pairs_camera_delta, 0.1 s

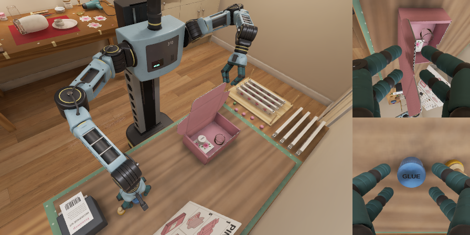R -159 305 676, -6 63 78, -77 47 -44, 50, tips 18 -33 131, 19 33 131, -19 33 131, -19 -33 131. L 267 -177 851, -22 90 36, 73 40 -56, 23, tips 19 20 131, 19 -19 131, -19 -20 131, -19 20 131. Base. Camera 782, 6 -63 -77

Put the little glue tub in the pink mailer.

R: position x=-1 y=+16 z=+19 rotation rx=-0.2 ry=+0.0 rz=-0.1 grip=+1 thumb thumb_x=+0 thumb_y=+0 thumb_z=+0 index index_x=+0 index_y=+1 index_z=+0 middle middle_x=+0 middle_y=+0 middle_z=+0 ring ring_x=+0 ring_y=+0 ring_z=+0 | L: position x=+0 y=+0 z=+0 grip=+1 thumb thumb_x=+0 thumb_y=+0 thumb_z=+0 index index_x=+0 index_y=+0 index_z=+0 middle middle_x=+0 middle_y=+0 middle_z=+0 ring ring_x=+0 ring_y=+0 ring_z=+0
